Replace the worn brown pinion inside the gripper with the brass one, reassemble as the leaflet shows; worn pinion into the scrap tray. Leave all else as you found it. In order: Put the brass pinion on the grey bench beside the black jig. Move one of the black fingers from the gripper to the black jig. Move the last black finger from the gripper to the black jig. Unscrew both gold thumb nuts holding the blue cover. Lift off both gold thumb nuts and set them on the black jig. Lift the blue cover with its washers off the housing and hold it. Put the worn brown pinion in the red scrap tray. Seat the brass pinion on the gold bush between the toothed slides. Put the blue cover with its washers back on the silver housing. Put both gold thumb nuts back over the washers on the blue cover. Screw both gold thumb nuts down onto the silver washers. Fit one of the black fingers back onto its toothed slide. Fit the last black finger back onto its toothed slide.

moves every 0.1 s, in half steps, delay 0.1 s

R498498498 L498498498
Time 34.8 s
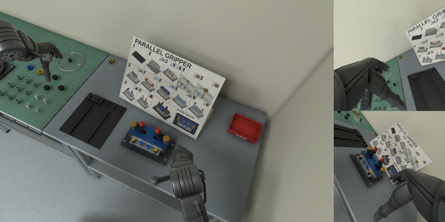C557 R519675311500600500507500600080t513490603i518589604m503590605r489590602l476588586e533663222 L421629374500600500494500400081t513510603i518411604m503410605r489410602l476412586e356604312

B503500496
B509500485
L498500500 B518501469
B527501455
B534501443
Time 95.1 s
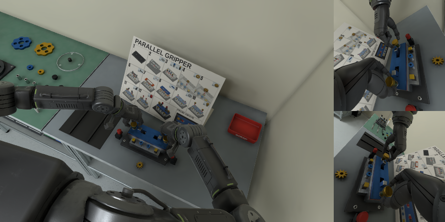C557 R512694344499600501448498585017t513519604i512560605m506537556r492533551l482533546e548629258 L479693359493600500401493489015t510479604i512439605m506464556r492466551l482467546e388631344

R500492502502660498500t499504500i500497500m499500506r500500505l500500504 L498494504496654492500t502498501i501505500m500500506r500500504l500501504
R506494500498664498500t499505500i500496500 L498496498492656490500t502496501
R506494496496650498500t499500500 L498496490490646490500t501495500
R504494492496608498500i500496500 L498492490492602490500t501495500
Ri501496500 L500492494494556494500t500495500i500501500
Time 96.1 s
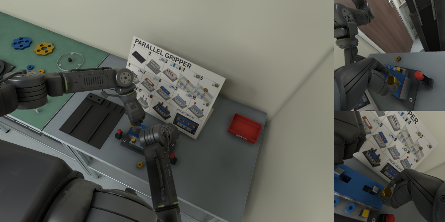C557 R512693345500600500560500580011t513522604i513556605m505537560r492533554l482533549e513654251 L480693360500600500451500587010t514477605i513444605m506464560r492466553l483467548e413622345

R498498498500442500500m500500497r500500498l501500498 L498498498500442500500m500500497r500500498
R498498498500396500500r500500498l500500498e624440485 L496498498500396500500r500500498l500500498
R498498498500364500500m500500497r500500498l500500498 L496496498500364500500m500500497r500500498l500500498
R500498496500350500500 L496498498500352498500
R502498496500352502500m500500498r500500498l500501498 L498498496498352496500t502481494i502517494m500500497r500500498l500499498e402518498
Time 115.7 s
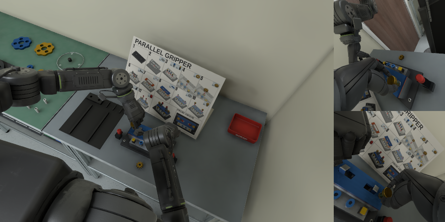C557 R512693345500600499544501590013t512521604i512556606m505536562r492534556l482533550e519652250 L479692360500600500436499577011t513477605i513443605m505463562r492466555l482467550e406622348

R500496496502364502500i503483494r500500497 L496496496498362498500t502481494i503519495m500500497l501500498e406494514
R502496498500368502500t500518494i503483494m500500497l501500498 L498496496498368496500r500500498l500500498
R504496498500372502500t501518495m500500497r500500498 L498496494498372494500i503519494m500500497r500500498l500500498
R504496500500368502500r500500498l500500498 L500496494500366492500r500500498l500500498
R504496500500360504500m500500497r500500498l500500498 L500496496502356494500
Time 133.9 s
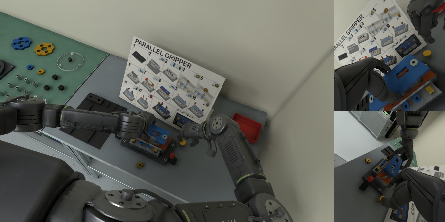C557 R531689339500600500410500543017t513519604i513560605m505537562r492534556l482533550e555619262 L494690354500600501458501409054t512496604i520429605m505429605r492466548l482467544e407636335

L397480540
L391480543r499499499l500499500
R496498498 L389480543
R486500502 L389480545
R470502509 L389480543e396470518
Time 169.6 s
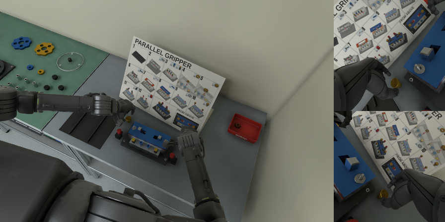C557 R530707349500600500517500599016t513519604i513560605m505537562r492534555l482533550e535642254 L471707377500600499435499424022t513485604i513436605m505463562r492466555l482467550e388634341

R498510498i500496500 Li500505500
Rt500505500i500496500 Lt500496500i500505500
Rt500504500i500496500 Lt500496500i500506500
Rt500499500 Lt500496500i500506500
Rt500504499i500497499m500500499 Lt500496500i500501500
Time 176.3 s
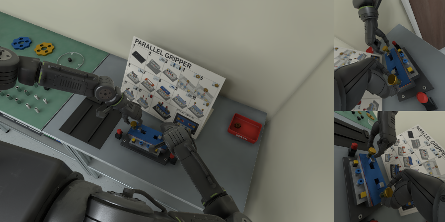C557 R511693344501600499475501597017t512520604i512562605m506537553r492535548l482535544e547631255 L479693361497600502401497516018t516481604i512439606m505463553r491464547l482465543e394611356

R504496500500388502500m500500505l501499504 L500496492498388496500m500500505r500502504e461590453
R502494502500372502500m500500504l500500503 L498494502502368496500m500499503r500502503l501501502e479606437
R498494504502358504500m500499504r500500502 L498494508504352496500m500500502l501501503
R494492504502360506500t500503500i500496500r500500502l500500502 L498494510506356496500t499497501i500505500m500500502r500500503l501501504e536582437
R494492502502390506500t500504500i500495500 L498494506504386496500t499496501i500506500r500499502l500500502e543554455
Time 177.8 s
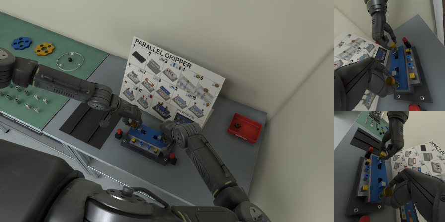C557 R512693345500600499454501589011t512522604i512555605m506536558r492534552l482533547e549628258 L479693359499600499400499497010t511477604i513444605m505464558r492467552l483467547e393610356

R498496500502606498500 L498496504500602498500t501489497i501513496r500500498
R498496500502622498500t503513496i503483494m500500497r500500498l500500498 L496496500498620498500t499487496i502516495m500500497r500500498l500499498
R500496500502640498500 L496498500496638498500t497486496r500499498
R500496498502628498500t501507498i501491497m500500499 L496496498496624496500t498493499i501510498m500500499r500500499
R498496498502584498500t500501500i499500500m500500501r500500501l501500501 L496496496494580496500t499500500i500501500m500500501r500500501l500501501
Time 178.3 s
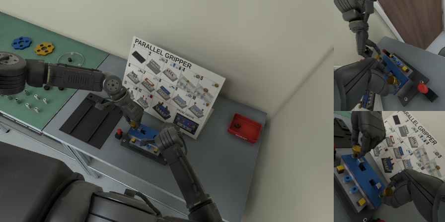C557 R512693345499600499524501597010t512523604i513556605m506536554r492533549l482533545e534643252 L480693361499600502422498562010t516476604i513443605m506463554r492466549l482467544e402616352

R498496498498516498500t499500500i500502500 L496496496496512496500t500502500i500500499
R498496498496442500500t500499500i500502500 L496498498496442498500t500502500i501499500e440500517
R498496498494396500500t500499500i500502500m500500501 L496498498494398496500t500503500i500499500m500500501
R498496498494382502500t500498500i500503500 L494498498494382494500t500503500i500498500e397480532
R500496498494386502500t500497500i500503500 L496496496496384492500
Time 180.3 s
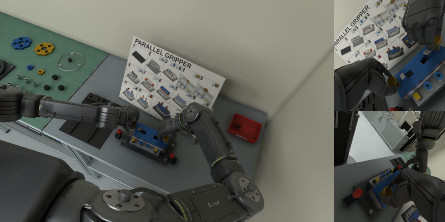C557 R512693345501600501400500507012t513522605i512558606m506536562r492533555l482533550e546627276 L480692360501600500453500412013t512479605i513443606m506464562r492466556l482468550e393634341

Rt501515495i503483495m500500497r500500497l501500498 Lt502484495i502515495l501500498
Lm500500497l501500498
R496496498500504500500t500516495i502486496m500500497r500500498l501500498 L498498498500504500500t502485496m500500497r500500498l501500498
R498498498500544498500r500500498 L498498498500544500500i502514496r500500498l500500498
R498498498500590498500t500511497i501491497m500500497r500500498l500500498e526492437 L498498498500592500500m500500497r500500498l500500498e459454543
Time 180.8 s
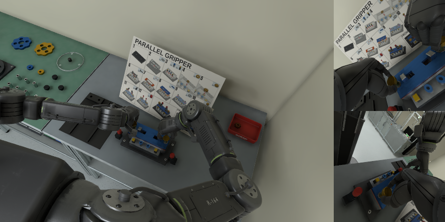C557 R512693345500600501400500504011t513522604i513555605m506536558r492534552l483533547e546627276 L480692360500600500456500410011t512477604i513444605m506464558r492467552l483467547e393634341

R498498498500630498500t500508498i500493498r500500498l500500498 L496498496500630500500
R498498498500646502500t501508498m500500497r500500498 L496500494500646500500m500500497r500500498l500500498e476398573
R498496498504636504500t502510498i501490498l500501498 L496498496500636498500
R496496498506616504500t502512497i502489497r500501498 L496498498498616496500
R496496498506600502500t502513497i502487497m500501499 L496498502498598498500t505487496m500499499r499499498l500499499
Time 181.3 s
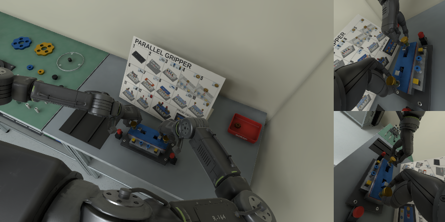C557 R512693345502600498430503571011t512522604i512556605m506536555r492533549l482533545e550626263 L479693360498600500406499465010t511476604i512443605m506464554r492467550l482467544e388621351

R496496498504594502500t502515496i502486496l500501499 L498498506500590498500
R496496498502598500500t503516495m500501499r499501499 L500496506502594498500e530514491
R498496498502606500500 L498496502500602498500
R498498498502618498500l500501499 L496498498498616498500
R498498500502636498500t504514496r500501499 L496500496496634498500t498486496m500499499r500499499l500499499
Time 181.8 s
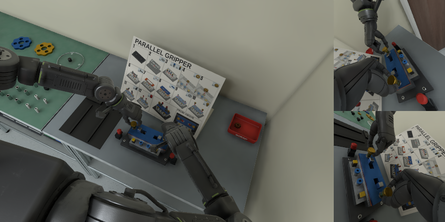C557 R512693344500600499489501599011t511523604i512556605m506537553r492535547l482534543e544635254 L480693361498600502405498531011t516477604i513444605m506463553r491466548l482466543e395613355

R498498498502630498500t502509498i501491498r500501500 L496498494496628498500t498492498i501509498l500499500e625512461
R498496498500588498500t500502500i500499500r500500501l500499501 L496498494494586496500t499499500i500502500m500501500r500500501l500500501
R498498498498524498500t500499500i500501500r500499501 L496498496496522496500t500501500i501500500m500501501r500501501l500501501
R498498498494450498500t500499500i500501500 L496498498496448496500t501502500i501499500
R498498498494400500500t500499500i500502500 L496498498496400496500t501502500i501499500e397498528
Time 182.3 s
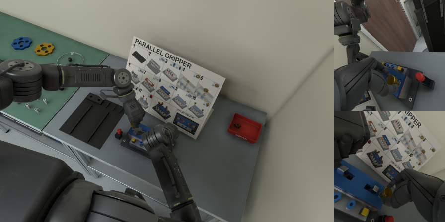C557 R512693345499600500553501585013t511522605i512557606m506537553r492535548l482534543e525649253 L480693360501600500445501583012t515477604i512442606m506463553r491466548l482466544e410617349

R498496498494382500500t500498500i500503500 L496496498494382494500t501503500i500498500
R500496498494384502500t500497500i500503500 L496496496496384492500e421462534
R502496498496396502500 L498496496496394492500
R502496498498414502500m500499503r500500502l500500501 L496496494496412492500t500501500
R504496498500428502500t501500500m500500505r500500503 L498494488494428492500t498501500m500501504r500500502l500500502e486464516
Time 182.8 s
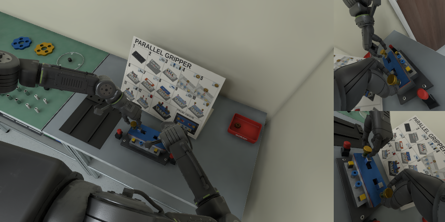C557 R511693345502600495487505599018t511519604i512561606m506537553r492535548l482534544e543636255 L479693361502600501404501529017t516480604i513439606m506463553r492466548l482466544e394613355

R502496498500438502500t501500500m500500505l501499504 L498494486494440494500t497501500m500500505r500499504l501500503e466520493
R500496498500442500500m499500505r500499505l500500503 L498494490496442496500m500500505r500500504
R498496498500440500500m499500504l500500503 L498496496500440498500t498501500m500500505l501502503
R498498498500418502500m500499503r500500504 L498498502502418500500r500500502l500501502
R498498498502390504500t500502500i500496500m500500502r500500502l501499503 L498498504500388502500t499499501i500503500m499500503r500500503l500500503e488610432
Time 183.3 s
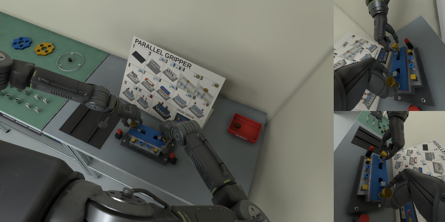C557 R512692344503600496445505583018t512518604i512561606m505537560r492534554l481534547e549628260 L480693359504600500401504484017t514481604i513439606m506463560r492466552l482467547e388615354

R500498500504364506500t500505500i500493500l501499502 L500496506498360504500t500496501i500506500
R498494500504354510500i500493500 L500494508498350504500t500495500i500506500m500500501
R496492500504388510500t500505500i500497499 L498496504498384504500t500494500i500501500e551562445
R496492500502442508500t500501500i501495499 L496496500500440502500t500497499i500503499
R496496498502518504500t501507498i502490497m500500499r500500499 L496498498502516502500t502491498i501508498m500500499r500500499l500500499
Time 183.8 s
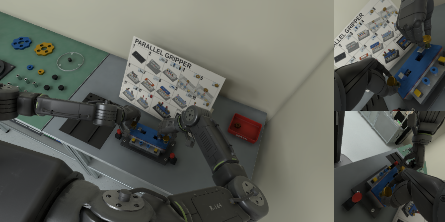C557 R512693345502600500402502517013t512522605i512557606m505536562r492534556l482533550e547626274 L480692360501600499444500417013t512480605i513443606m505464562r492466555l482467550e391634341

R498498498500582500500t500513496i502486496m500500497r500500497l500500498 L498498496502582502500t502486496i502514496m500500497r500500497l500500498e467456539
R498498498500626500500t501516495i502484495 L496500496502626502500t502483495i502516495l501500498
R498498498500646502500m500500497l501500498 L496500494500646500500m500500497l501500498
R496496498504638504500m500500497r500500498l501500498 L496498496498640498500i502516495m500500497r500500498l501500498e510382576
R496496498506622504500r500500498e486528434 L496498500498622498500t501487496r500500498
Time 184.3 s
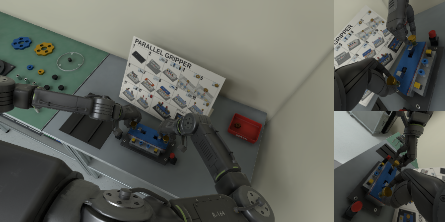C557 R512693345502600499419503559011t512523604i512556605m505537559r492533553l482533548e550626265 L479693360498600500413499450010t512476604i512443605m506464559r492466553l483467548e388627347

R496496498506606502500m500500497r500500498l500500498 L496496506500604498500t503487497m500500497r500500498l500500498
R496496498504606502500 L498494510502600498500
R496496498504612500500t503515496m500500498r500500498l500500498 L498494508502606496500m500500497r500500498l500500498
R496496498502622500500m500500498r500500498 L498496504498618496500
R498496500502636498500 L498496500496634496500t497487496r500499498l500499498
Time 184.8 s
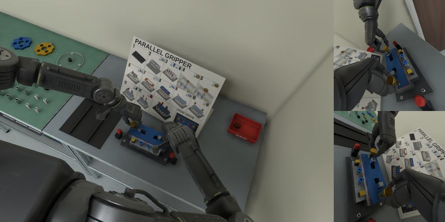C557 R512692344500600499483501599011t511523604i512556605m505537555r492533550l482533545e544634254 L479693360497600502403497525010t515476605i512444605m506464555r492466550l482467545e394613355

R498496498502638498500t503511497i502488497 L498496498496636496500t497490497i502513496m500499499
R500496498502602498500t501504499i500496499m500500501 L498496498496598496500t499497499i501505499m500499500r500500501l500500501
R498496498500546498500t500499500i500501500r500500501l500500501 L498496496496542496500t500501500i500499500m500500501
R498498498496470500500t500499500i500501500 L498498498496468496500t500502500e468500509
R496498498494412500500t500499500i500502500 L496498498494410496500t499502500i500499500
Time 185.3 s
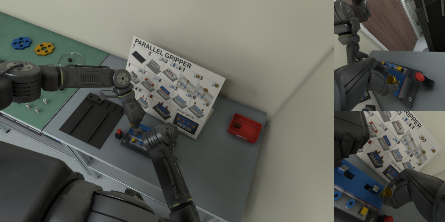C557 R512692345499600500553500585012t510522604i512557606m505537554r492533549l482533545e524649252 L480693360501600500445500583012t516477604i512442606m506463554r492466549l482467545e410618349

R498498498494386500500t500498500i500502500 L496496498494384496500t499502500i500498500
R500496498494384500500t500497500i500503500 L494496496494382494500t500503500i500497500e405476530
R502496498496392502500 L496496496496390492500
R502496498498404502500t501499500m500500503r500500501l500500501 L496496494496402492500t499502500i500499500m500500502r500500501l500500501e465448529
R502496498500414502500m500500505r500500502 L498496490496416492500t498501500m500500505r500500502l500500502e468482511
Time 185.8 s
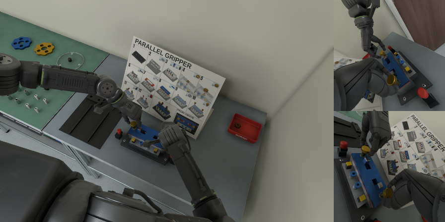C557 R511692345502600495491505599017t510519604i512561606m505537555r492533550l482533545e541637254 L479693361502600501405501532017t516481605i512439606m506463555r492466550l482467545e394615354

R502496498500422502500t501500500m500500505l500500501 L500494488496424494500t498501500m500500505r500501502l500500503
R500496498500424502500t501500500m500500504r500500502l500500501 L500494490498426494500t498501500i500501500m500500505r500501502
R500498498500410502500m500500502l500500501 L500494496500408498500r500500502
R500498498502384502500t501501500i500497499m500500502r500501503l500500504 L498496502500382502500t499499500i500503500r500499503l500501502
R500498498504362506500t501504500i500493499 L498496506500358504500t499495500i500507500e518610418
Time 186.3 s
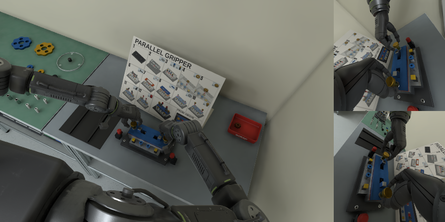C557 R512692344504600496439505579018t512518604i512561606m505536561r492533553l482533547e549628261 L480693359504600500403504478018t513482605i512439606m506464561r492467553l482467548e387620352

R498496500504350510500i500494500 L498496510498346504500
R496494502504378512500t500504500i500501500 L498496506500374502500t500495500i500502499
R496492502502422510500t500503500 L496498502500420502500t500498500
Rt500502500i501495499 Lt501494498i501508498
Rt501508498i502489498m500500499r500500499l501500498 Lt502489497i502514497m500500498r500500498l501499498
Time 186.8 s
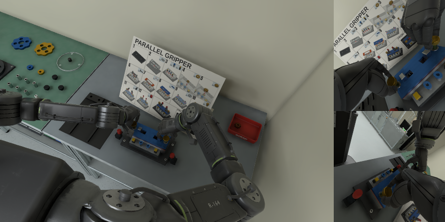C557 R512693345501600501400501508013t513522604i512559605m505536562r492534555l482533550e546627276 L480692360501600500452500412013t512479605i512443605m506463562r492466555l482468550e392637338

Rt501513496i502484496m500500497r500500497 Lt502488497i502515497m500500497
R496498498t501515496 Lt501493498i501510498r500500497
Ri502486496m500500497l500500498 Lt501493499i501508498m500500497l500500498
R498498498500534498500m500500497r500500498 L496500498500534500500r500500498
R498498498500582498500r499500498l500500498 L496500498500582500500t502492498i502510497m500500497r500500498l500500498e461458543
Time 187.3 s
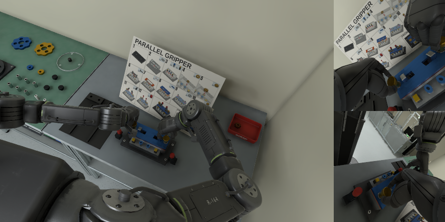C557 R512692345500600500400500502011t513522604i513555605m506537559r492534552l482533548e546627277 L480692360500600500457500410012t512478604i512445606m506463558r492466552l482467547e393638337

R498498496500624498500t501515495m500500497r499500498l501500498 L496500496500624500500i501509498r500500498l500500498
R498498496502646500500 L496500496500646500500t501491498i502511498m500500498r500500498
R498498498504642502500m500500498r500501498l500500498 L496498496500642500500t500490498i502513497m500500498r500499498l500499498
R496496498506628504500 L496498498498626498500t501490498i503516495
R496496498506614504500t503514496m500501498r500501498l500500498 L496496504498610498500t503490497i503519494m500499498r499499498
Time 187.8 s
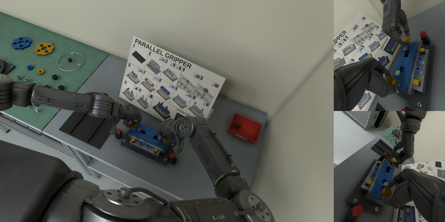C557 R512693345503600498427503568011t512523604i514555605m506537555r491534550l482533545e550626263 L479693360498600500407499462010t511476604i512443606m506463555r492466549l482467545e387625348

R496496498504608502500 L496496506500604498500t504488497i503519494l500499499
R496498498504612502500 L498496506500608498500r499499499
R496498498504618500500 L498496502500614496500r500499499
R496498498502630498500t505514497r500501499l500501500 L496498500498628496500t499487496
R498498498502642498500t505513497i501487496 L496498500496640496500t498488497i503516495
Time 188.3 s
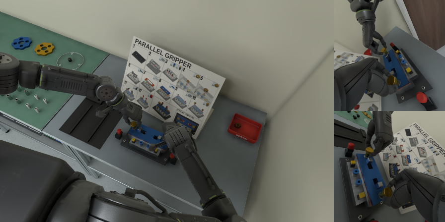C557 R512692345499600499494500600011t511523604i513556605m506538553r492535548l482533543e542636253 L480693360497600502407497536011t515477604i512444606m506462553r491464547l482465543e395616353

R498498498500616498500t502506499i500494499 L498496498496614496500t499495499i501508498
R498498498500566498500t499500500i501500500r500499501l500499500 L498496496494564496500t500501500i500501500
R498498498498492498500t499499500i501501500 L498498498496490496500t500502500i500499500e492498504
R496498498494426500500t500498500i501501500 L496498498496424498500t500502500
R498498498492390500500t501498500i500502500 L496498498496388496500t499502500i500498500
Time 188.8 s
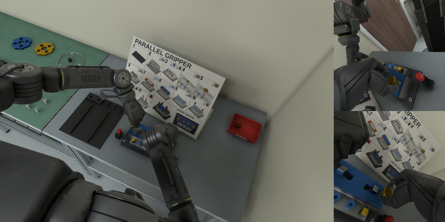C557 R512692345499600500552500585013t510521604i513557605m506538553r492535548l482533543e524649252 L480693360501600500443501582013t515478604i512442606m506462553r492464547l482465543e410619348

R498498498494380500500i500502500 L494496496496380496500t500504500i500497500e395482529
R500496498496384502500t500498500m500500501l501500501 L496496496498384494500t500502500i500498499
R502496498498394502500t501499500m500499504r500500503l501500503 L496494494498392494500e445466523
R504496498498400502500t501499500i499501500m500499506r500499503l501499503 L498494490496402492500i500499500m500500501r500501501l500500501
R504496498500406502500m500499506l500500504 L500494488496408492500t499501500m500501504
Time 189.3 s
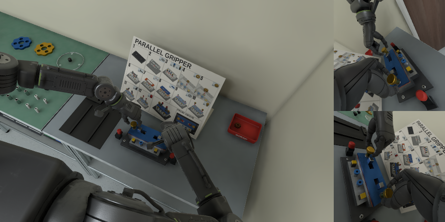C557 R511693345502600495480505598017t511519604i514560605m506537554r492535549l482533545e543635255 L479693361500600501402500521018t515481604i512439605m506462553r492464547l482465543e393615354

R502496498500398502500t501499500m500500505r500500502 L502494490498400494500i500501500m500500505r500501505l500502504
R500496498502380504500r500500502l500500502 L502494496500380498500t498501500m499500505l500501503
R500496498504362506500t501505500i500495500m500500502r500500504l500500502 L500494504500358500500t498496500i500506500m499500506r500501507l501502506
R500494500504350510500 L500494508500344500500l501501504
R498492502504370512500i500494500 L498496508500364500500i500506500e554576429
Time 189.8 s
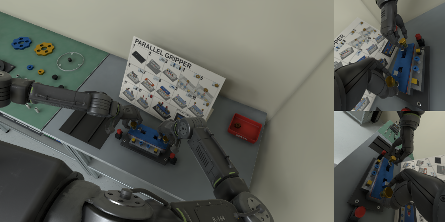C557 R512693344505600497419506559016t512519604i513559605m506536562r492534553l482532549e549627265 L480693359501600500412500452017t513481604i512440605m505463559r492466553l482467547e386628346

R496492502504418510500t500504500i500500499 L496496504502414500500t500496500i500502499m500500501
R496494502502486506500t500502500i501495499 L496498500502484502500i501505499
R496498500500558502500t500508498i502490498m500500499r500500499l501501499 L496498498502558502500t502490498i501509498m500500498r500500498l500499499
R496498498500610500500t500511497i502488497m500500497r500500497l501500498 L496500498502610502500t503485496i502514496m500500497l500500498e459440557
R498498498500640500500t500510497i500491498l501500498 L496500496500640500500t502484495i502515495r500500497l501500498
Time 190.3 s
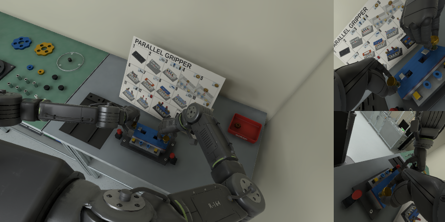C557 R512693345501600500402501519012t513522605i513556605m506536562r492534555l482533550e547627273 L480693360500600500443500418012t512479605i513444605m505463562r492466555l482467550e391636339

R498498498502644502500t501511497i500490497m500500497l500500498e510506412 L496500496500644500500t501484495i503516495m500500497l501500498
R496496498506632504500t502512497i501488497m500500497r500500498l500500498 L494498500500632498500t501486496r500500498l501500498
R496496498506618502500t502513496i502487496r500500498 L494498504500618498500i503517495m500500497r500500498l500500498
R496496498506614502500t502515496i502485496m500500497r500500498l501501498 L496496508500610498500t504487496r500500498l500500498
R496496500504616500500t503515496r500500498 L498496508500612498500
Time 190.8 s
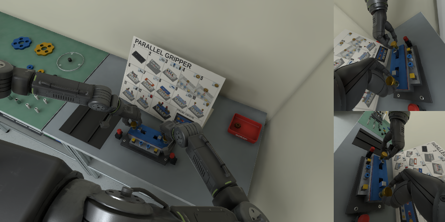C557 R512693344501600499453502588011t512523604i512556605m506536557r492534551l482533546e549629258 L479693359498600500400498495010t511476604i513443605m505463557r492466552l483467547e389618353

R498496500504624500500m500500497r500500498l500500498 L498496504498620498500m500500498r500500498l500500498
R498496500502634498500r500500498l500500498 L498498500496632496500
R500498500502640498500t503511497i502487497 L498498498496638496500t498490497i502514496
R500498498502606498500t501504499i501495499m500500501r500501500l500501500 L498496496496604496500t499496499i501506499m500500501l500500501
R498496498500552498500t499500500i500501500r500500501l500500501 L498496496496550496500t499501500i500501500r500500501
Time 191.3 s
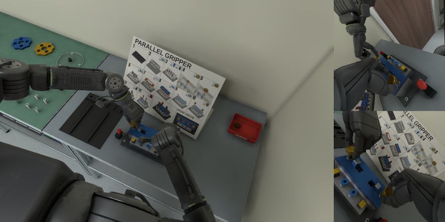C557 R512693345499600500533501594010t512523604i512556606m506536554r492534549l482534544e530646251 L479693360499600502428498569010t516475604i513443606m505463555r492467549l482467544e403619350

R498498498496476498500t500499500i500502500 L498498496496474498500t500502500i500499500e474500507
R498498500494416500500t500499500i500502500 L498498498496414496500t499502500i500499500
R498498498494386500500t500498500i500502500 L496498498496386496500t499502500i500498500
R500496498494382500500t500497500i500503500 L496496496496380494500t500502500e401482528
R500496498496388500500 L496496496496386494500i500499499
